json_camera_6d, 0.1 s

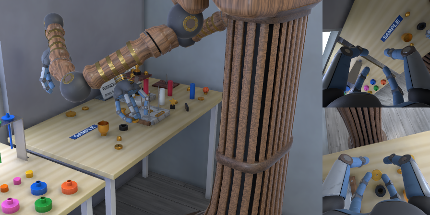R -115 38 2001, 41 91 -11, -91 42 7, 62, tips 0 -42 179, 42 0 179, -2 40 179, -33 -1 178. L -453 -90 1863, -2 93 37, 63 -27 72, 69, tips 0 45 179, 44 0 179, 0 -44 179, -44 0 179. Base. Camera 874, 2 -93 -37
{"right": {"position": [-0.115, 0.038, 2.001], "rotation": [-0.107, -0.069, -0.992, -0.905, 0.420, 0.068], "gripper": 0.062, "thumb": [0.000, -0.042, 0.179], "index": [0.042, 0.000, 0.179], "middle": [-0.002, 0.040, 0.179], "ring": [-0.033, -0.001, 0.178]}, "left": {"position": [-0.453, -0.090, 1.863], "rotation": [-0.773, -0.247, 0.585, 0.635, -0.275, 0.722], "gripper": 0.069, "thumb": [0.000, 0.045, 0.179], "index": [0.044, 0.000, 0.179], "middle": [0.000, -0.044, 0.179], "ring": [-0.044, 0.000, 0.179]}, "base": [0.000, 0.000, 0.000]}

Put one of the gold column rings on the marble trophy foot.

{"right": {"position": [-0.112, -0.011, 1.984], "rotation": [-0.117, -0.074, -0.990, -0.903, 0.423, 0.075], "gripper": 0.047, "thumb": [0.000, -0.042, 0.179], "index": [0.042, 0.000, 0.179], "middle": [-0.007, 0.032, 0.177], "ring": [-0.026, 0.005, 0.176]}, "left": {"position": [-0.453, -0.091, 1.863], "rotation": [-0.772, -0.249, 0.584, 0.635, -0.273, 0.723], "gripper": 0.070, "thumb": [0.000, 0.045, 0.179], "index": [0.045, 0.000, 0.179], "middle": [0.000, -0.045, 0.179], "ring": [-0.044, 0.000, 0.179]}, "base": [0.000, 0.000, 0.000]}
